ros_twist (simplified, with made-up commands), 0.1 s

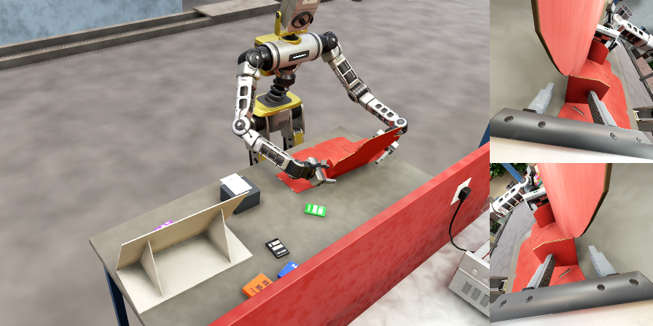R 506 -118 49, 10 89 -44, 89 -27 -36, 64. L 510 142 49, 7 -90 -44, -90 -24 36, 64. Base. Camera 1434 -1241 1117, -65 48 -59, 57 82 3

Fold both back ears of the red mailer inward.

right_twist: {linear: {x: -0.031, y: 0.057, z: 0.005}, angular: {x: -0.12, y: -0.22, z: -0.29}}
right_gripper: {position: 0.044}
left_twist: {linear: {x: -0.028, y: -0.055, z: 0.009}, angular: {x: 0.16, y: -0.30, z: 0.34}}
left_gripper: {position: 0.044}
cmd_vel: {linear: {x: 0.000, y: 0.000}, angular: {z: 0.00}}
